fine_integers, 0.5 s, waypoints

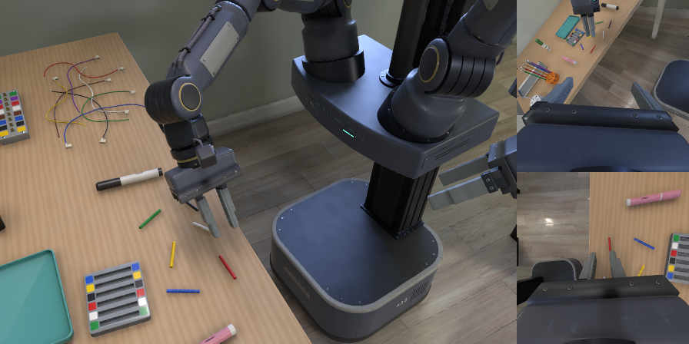R 591 202 81, -6 49 -87, 100 -2 -8, 24. L 337 413 206, 58 -51 -63, -81 -42 -41, 110. Camera 829 673 694, -40 -61 -68, -84 55 0
59087,20228,8056,-19407,-18720,-4310,2432,33743,41283,20622,22266,-16485,13180,11000

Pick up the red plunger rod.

60499,23378,5596,-19597,-19398,-4877,2432,33739,41251,20635,22255,-16498,13190,11000
